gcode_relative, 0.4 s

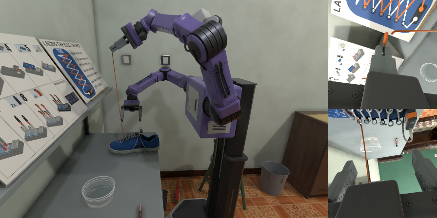R 464 -109 187, 2 79 -62, -100 2 0, 94. L 514 55 577, 84 3 -54, -53 -19 -83, 2. Base. Camera 379 862 567, -11 -94 -31, -99 10 2

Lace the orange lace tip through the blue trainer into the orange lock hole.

T2 G91 G1 X-0.1 Y1.6 Z85.7 A1.2 B-8.8 C1.2 S0.0
